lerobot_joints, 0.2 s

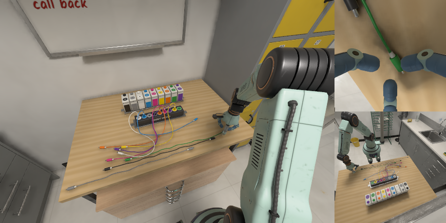R joints 37 30 104 6 41 8, 383 -295 33, 0 1 -100, 65 -76 -1, 29, tips 0 -23 133, 19 11 133, -20 12 133. Torso joints 291. Base. Camera 49 184 647, 68 -23 -70, -32 -95 0
{"j1.pos": 36.8, "j2.pos": 29.9, "j3.pos": 103.9, "j4.pos": 6.5, "j5.pos": 41.3, "j6.pos": 8.1, "grip.pos": 21, "thumb_x.pos": 0.0, "thumb_y.pos": -22.5, "thumb_z.pos": 132.9, "index_x.pos": 19.5, "index_y.pos": 11.3, "index_z.pos": 133.0, "middle_x.pos": -20.0, "middle_y.pos": 11.5, "middle_z.pos": 132.9, "t1.pos": 291.3, "forward.pos": 0.0, "left.pos": 0.0, "turn_left.pos": 0.0}

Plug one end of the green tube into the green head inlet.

{"j1.pos": 36.3, "j2.pos": 31.5, "j3.pos": 105.4, "j4.pos": 6.9, "j5.pos": 38.2, "j6.pos": 8.1, "grip.pos": 19, "thumb_x.pos": 0.0, "thumb_y.pos": -19.5, "thumb_z.pos": 132.9, "index_x.pos": 16.4, "index_y.pos": 9.8, "index_z.pos": 133.0, "middle_x.pos": -16.9, "middle_y.pos": 10.0, "middle_z.pos": 132.9, "t1.pos": 291.3, "forward.pos": 0.0, "left.pos": 0.0, "turn_left.pos": 0.0}
